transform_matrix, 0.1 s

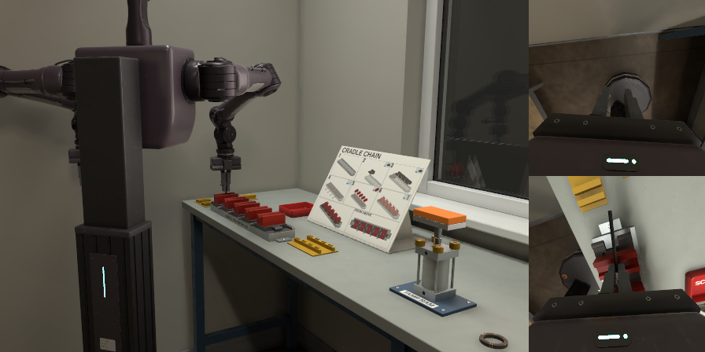R 538 -64 95, 0 0 -100, 56 -83 0, 4. L 285 369 141, -1 0 -100, 57 -82 -1, 26. Base. Camera -1213 -740 471, 94 28 -17, 29 -96 0
right matrix: 0.831 0.556 0.001 0.538 0.556 -0.831 -0.001 -0.064 0.000 0.001 -1.000 0.095; gripper: 0.004
left matrix: 0.822 0.570 -0.005 0.285 0.570 -0.822 0.002 0.369 -0.003 -0.005 -1.000 0.141; gripper: 0.026
base: 0.000 0.000 0.000

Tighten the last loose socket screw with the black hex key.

right matrix: 0.992 0.126 0.007 0.538 0.126 -0.992 0.001 -0.065 0.007 0.000 -1.000 0.095; gripper: 0.000
left matrix: 0.822 0.570 -0.005 0.285 0.570 -0.822 0.002 0.370 -0.003 -0.005 -1.000 0.141
